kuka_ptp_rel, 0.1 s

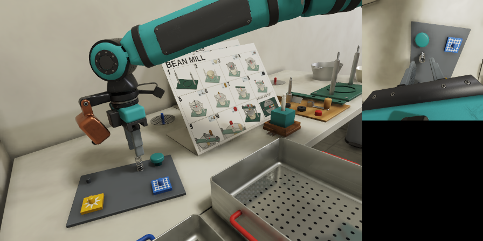R joints 9 19 84 0 77 -40, 836 -122 78, 0 0 -100, -52 86 0, 36. Camera 712 349 343, 0 -92 -40, -99 5 -11

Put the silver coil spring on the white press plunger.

PTP_REL {A1 0.03, A2 0.04, A3 0.26, A4 0.00, A5 -0.29, A6 -0.03}
